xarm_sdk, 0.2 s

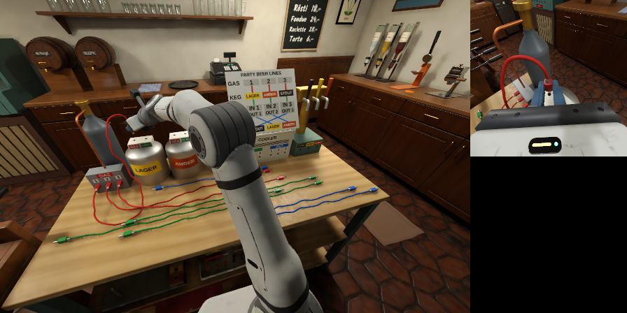R 718 391 1084, 54 68 -49, 79 -62 0, 15. Base. Camera 9 129 1396, 78 -20 -60, -24 -97 0
arm.set_servo_cartesian([717.5, 391.5, 1084.1, 179.6, -60.4, 52.3])
arm.set_gripper_position(115)
base.move(0.0, 0.0, 0.0)

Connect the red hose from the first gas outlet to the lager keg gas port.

arm.set_servo_cartesian([722.5, 398.5, 1074.7, 179.9, -60.8, 51.8])
arm.set_gripper_position(0)
base.move(0.1, 0.0, 0.0)
